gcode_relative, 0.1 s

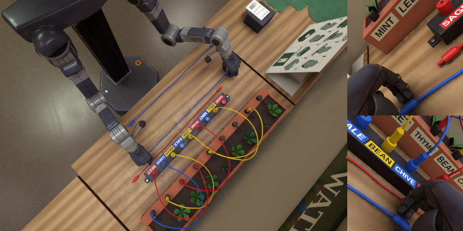R 594 -277 866, 5 -9 -99, 100 2 5, 21, tips 15 29 124, 24 65 126, 6 65 125, -10 40 66, -22 40 59. L 589 352 866, 5 9 -99, -100 0 -5, 21, tips 15 -28 124, 23 -64 126, 7 -65 125, -10 -40 66, -21 -40 59. Base. Camera 690 -199 1932, -13 16 -98, 71 70 2

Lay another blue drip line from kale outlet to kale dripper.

T1 G91 G1 X0.0 Y0.0 Z0.0 A0.0 B0.0 C0.0 S11.6
T2 G91 G1 X0.0 Y0.0 Z0.0 A0.0 B0.0 C0.0 S12.4
